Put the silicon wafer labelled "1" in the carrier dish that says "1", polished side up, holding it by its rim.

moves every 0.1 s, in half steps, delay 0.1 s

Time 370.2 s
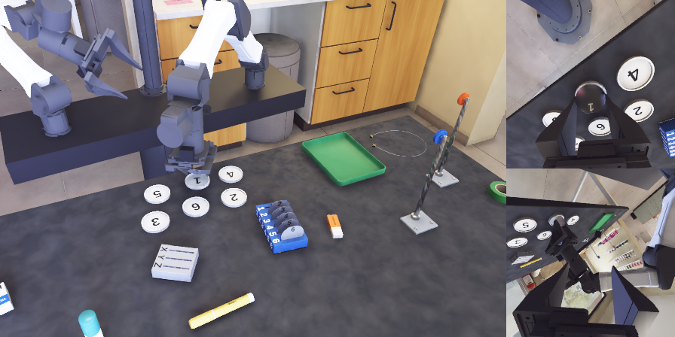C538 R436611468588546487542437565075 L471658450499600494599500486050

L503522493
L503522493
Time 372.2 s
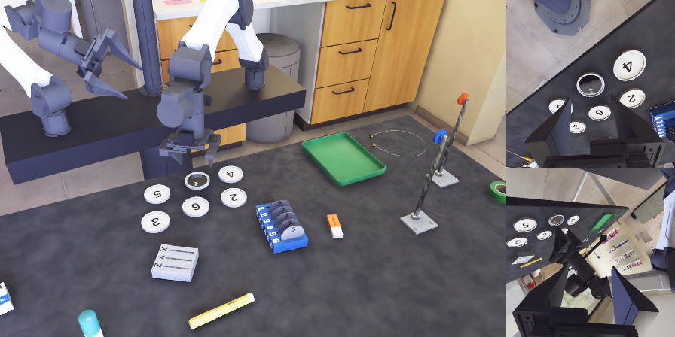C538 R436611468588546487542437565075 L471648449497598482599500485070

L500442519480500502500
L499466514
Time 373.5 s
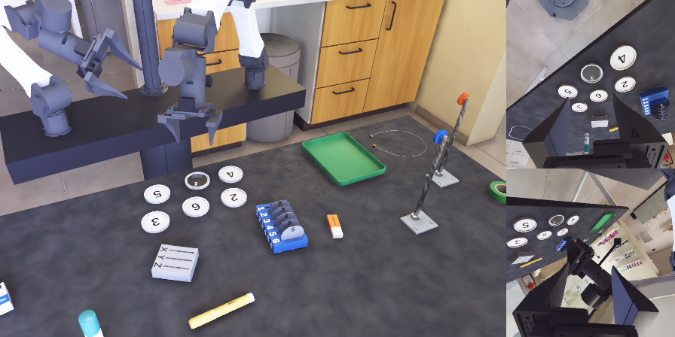C538 R436611468588546487542437565075 L471637452495595470599500485075

done
